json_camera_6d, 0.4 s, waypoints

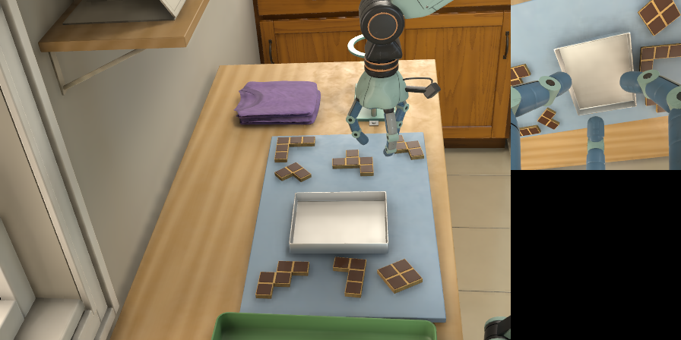R 240 -58 1324, 11 80 59, -75 46 -47, 51, tips 0 -34 147, 29 17 147, -29 17 147. Base. Camera 1868, -12 -80 -59
{"arm": {"position": [0.240, -0.058, 1.324], "rotation": [0.650, 0.392, -0.651, -0.751, 0.460, -0.473], "gripper": 0.051, "thumb": [0.000, -0.034, 0.147], "index": [0.029, 0.017, 0.147], "middle": [-0.029, 0.017, 0.147]}, "base": [0.000, 0.000, 0.000]}

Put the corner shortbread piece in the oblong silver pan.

{"arm": {"position": [0.201, -0.057, 1.436], "rotation": [0.290, 0.548, -0.785, -0.950, 0.263, -0.168], "gripper": 0.051, "thumb": [0.000, -0.034, 0.147], "index": [0.029, 0.017, 0.147], "middle": [-0.029, 0.017, 0.147]}, "base": [0.000, 0.000, 0.000]}
